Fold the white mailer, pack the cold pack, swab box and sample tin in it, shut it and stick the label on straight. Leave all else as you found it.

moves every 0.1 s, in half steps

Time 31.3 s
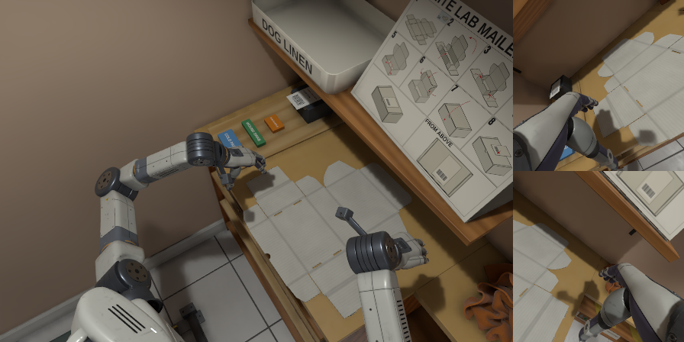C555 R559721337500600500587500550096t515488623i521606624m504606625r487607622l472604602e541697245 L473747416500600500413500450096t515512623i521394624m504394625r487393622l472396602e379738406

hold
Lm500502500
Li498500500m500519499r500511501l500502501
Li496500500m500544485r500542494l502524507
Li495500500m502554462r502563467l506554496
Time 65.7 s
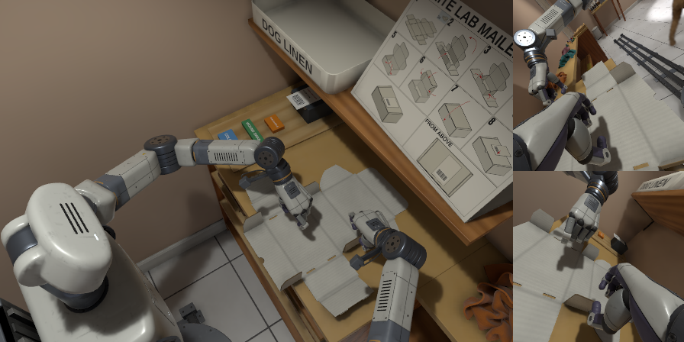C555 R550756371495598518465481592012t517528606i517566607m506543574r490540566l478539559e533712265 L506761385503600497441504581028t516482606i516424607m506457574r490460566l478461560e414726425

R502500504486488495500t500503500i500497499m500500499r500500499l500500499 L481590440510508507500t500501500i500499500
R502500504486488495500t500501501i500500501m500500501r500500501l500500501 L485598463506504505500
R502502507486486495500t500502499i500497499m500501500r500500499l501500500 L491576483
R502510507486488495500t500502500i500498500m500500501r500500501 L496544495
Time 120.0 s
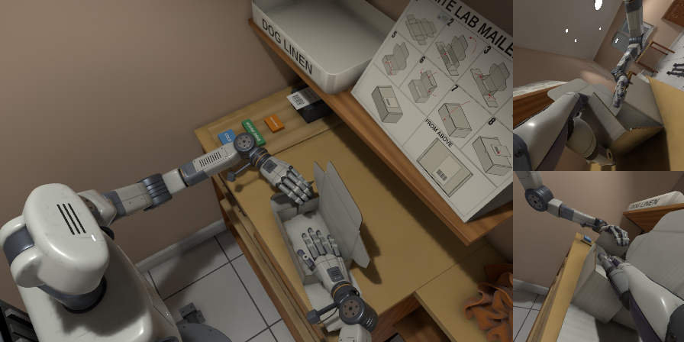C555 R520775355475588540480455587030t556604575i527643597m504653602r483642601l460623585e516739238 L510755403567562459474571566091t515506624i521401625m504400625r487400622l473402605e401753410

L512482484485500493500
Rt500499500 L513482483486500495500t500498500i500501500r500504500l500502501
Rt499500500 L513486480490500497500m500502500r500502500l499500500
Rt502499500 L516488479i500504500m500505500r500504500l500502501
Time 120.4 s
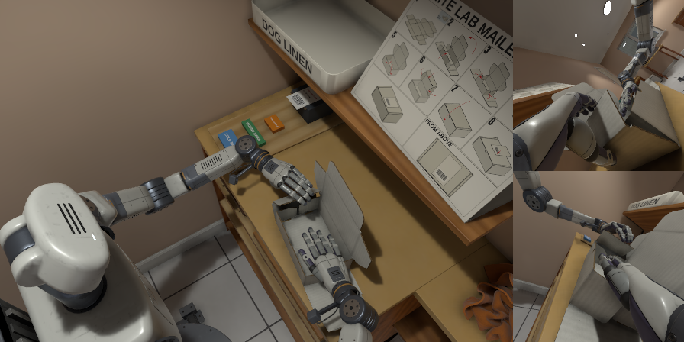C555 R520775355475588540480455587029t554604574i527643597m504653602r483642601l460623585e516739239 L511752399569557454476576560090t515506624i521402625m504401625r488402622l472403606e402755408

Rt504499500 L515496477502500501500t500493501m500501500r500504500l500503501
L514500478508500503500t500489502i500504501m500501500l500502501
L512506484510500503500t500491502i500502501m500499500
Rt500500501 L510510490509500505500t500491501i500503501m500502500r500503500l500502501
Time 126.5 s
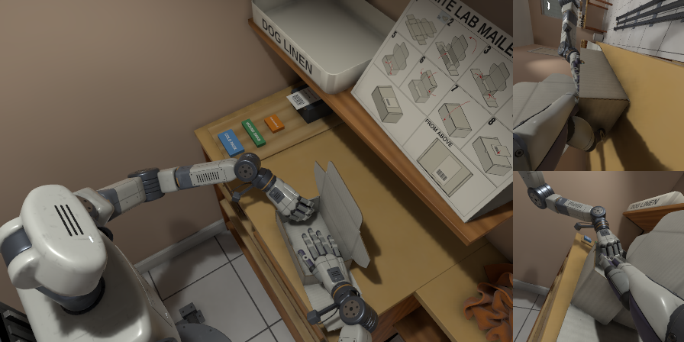C555 R520775355474588540480454587029t554604574i527643597m504653602r483642601l460623585e516739239 L514770400565574515463514592009t513464622i521441624m504438624r487437621l472437609e397749415

Lt503495499m500499500
L502546504
hold
Rr500499500 Li500501500m500501500
Rt501500500r500503496
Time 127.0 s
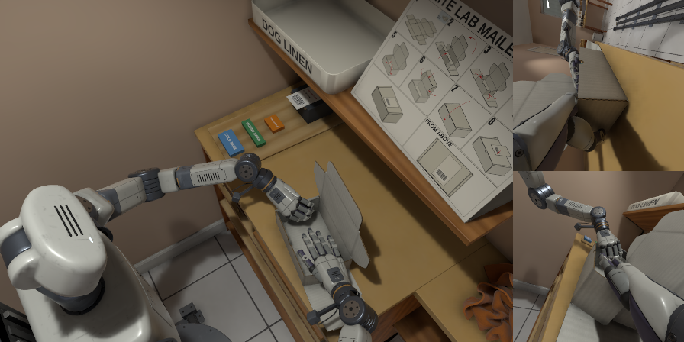C555 R519775355474588540480454587029t554604574i527643597m504653602r483641602l460623585e516739239 L514771400564575515462514592010t512464623i521441624m504437624r487437621l472437609e397749415

Rt500500499
hold
hold
Rt500500501r499503496
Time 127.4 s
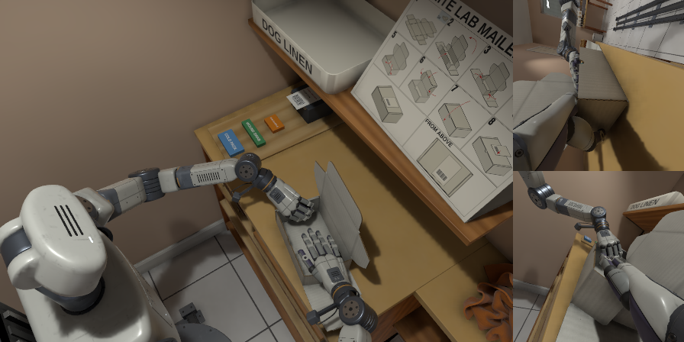C555 R519775355474588540480454587029t553605573i527643597m504653602r483642601l460623585e516739239 L514771400564576515462514592010t512464623i521442624m504438624r487437621l472437609e397749415

Rt501500501 L504544505
Rt499500501
L504546505
L504548505
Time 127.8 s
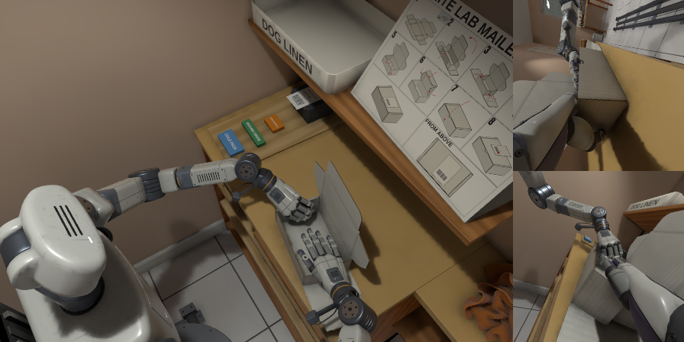C555 R519775355474588540480454587028t552605574i527643597m504653602r482642601l460623585e516739239 L514771400564576515462514592010t512464623i521442624m504438624r487437621l472437609e398749415

Rt499500500
Rt500499500
Rt500499500
Rt500501500
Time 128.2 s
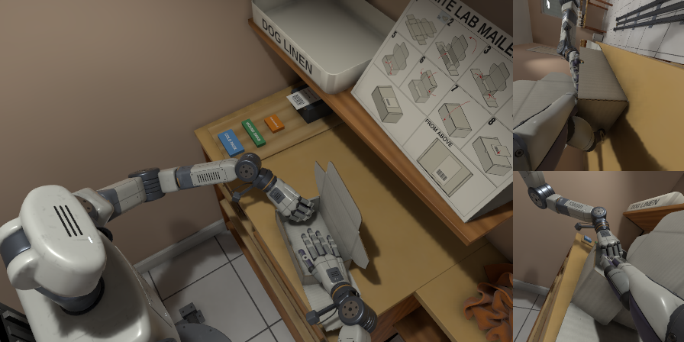C555 R519775355474588540480454587029t551605574i527643597m504653602r482642601l460623585e516739239 L514771400564576515462514592010t512464623i521442624m504438624r487437621l472437609e398749415

Rt502500500
Rt500501500 L505546504
Rt500499500 L505544504505504491500l501501500
L506540505505504486500
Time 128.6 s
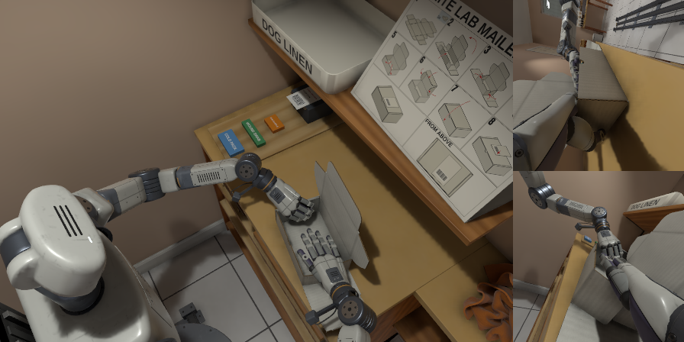C555 R519775355474588540480454587028t552606573i527643597m504653602r482642601l460623585e516739239 L514771400564576515463514592010t512464623i521442624m504438624r487437621l472437609e398749415

L506538505507504485500
Rt498501500 L506538505506502482500
Rt499500501 L506538505506502482500
Rt499500501 L506538505505502484500
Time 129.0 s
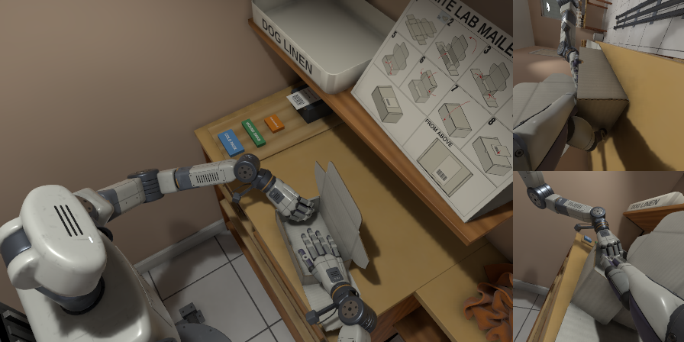C555 R519775355474588540480454587028t551606573i527643597m504653602r482642601l460623585e516739239 L515770400568572516463514592010t516465623i521442624m504438624r487437621l473437609e396750415

Rt498500501 L506540505505502486500
L506542505
hold
hold
hold
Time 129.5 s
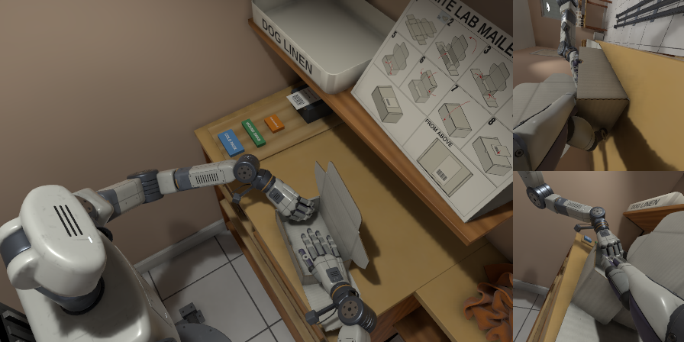C555 R519775355475588540480454587028t549606574i527643597m504653602r482642601l460623585e516739239 L515770400568571516463514592010t516465623i521442624m504438624r487437621l473437609e396750415

L505530504502504494500t500490497i500503500m500501500
L503520502501504498500t501478491i499509497m500504498r500502500l500502500
L503514502500504500500t504467483i499516493m500508497r501504499
L500510503499504502500t504467483l500503499
